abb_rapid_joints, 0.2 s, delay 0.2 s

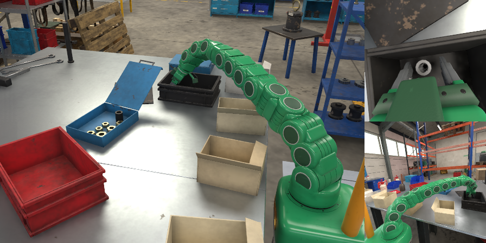R joints 42 24 5 4 23 23 -54, 758 -621 944, 53 -2 -84, -2 -100 1, 68. Camera 302 1016 1688, 20 -85 -49, -97 -24 1
MoveAbsJ [42.3,24.1,4.5,4.2,22.8,23.3,-54.0], vmax, fine, tool0;
g_MoveTo 67.5;

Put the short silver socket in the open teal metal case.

MoveAbsJ [42.3,24.1,4.5,4.2,22.7,23.3,-54.0], vmax, fine, tool0;
g_MoveTo 27.5;
